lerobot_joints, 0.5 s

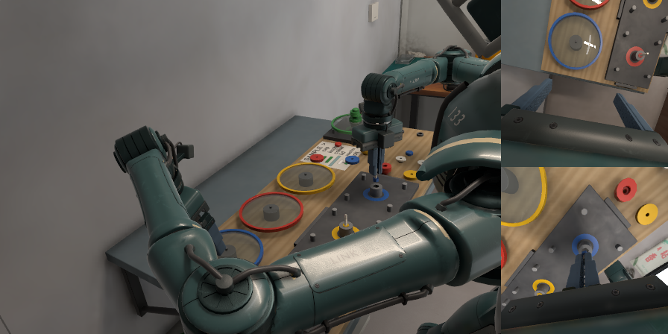R joints 78 55 -79 133 -95 95 -70, 330 -187 955, 0 0 -100, -55 -84 0, 4. L joints 89 60 -79 91 -76 92 -57, 482 295 1032, 0 -28 -96, -100 0 0, 110. Torso joints 399. Base. Camera 17 674 1478, 56 -68 -48, -81 -58 -12
{"right_j1.pos": 77.8, "right_j2.pos": 55.1, "right_j3.pos": -79.0, "right_j4.pos": 132.5, "right_j5.pos": -94.8, "right_j6.pos": 95.4, "right_j7.pos": -70.1, "right_grip.pos": 4, "left_j1.pos": 89.3, "left_j2.pos": 60.4, "left_j3.pos": -78.6, "left_j4.pos": 91.5, "left_j5.pos": -76.1, "left_j6.pos": 92.3, "left_j7.pos": -57.3, "left_grip.pos": 100, "t1.pos": 398.5, "forward.pos": 0.0, "left.pos": 0.0, "turn_left.pos": 0.0}

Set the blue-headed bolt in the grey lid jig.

{"right_j1.pos": 76.8, "right_j2.pos": 55.3, "right_j3.pos": -79.7, "right_j4.pos": 132.6, "right_j5.pos": -96.2, "right_j6.pos": 94.7, "right_j7.pos": -70.1, "right_grip.pos": 0, "left_j1.pos": 89.3, "left_j2.pos": 60.4, "left_j3.pos": -78.6, "left_j4.pos": 91.5, "left_j5.pos": -76.1, "left_j6.pos": 92.3, "left_j7.pos": -57.3, "left_grip.pos": 100, "t1.pos": 398.5, "forward.pos": -0.1, "left.pos": 0.0, "turn_left.pos": 0.0}
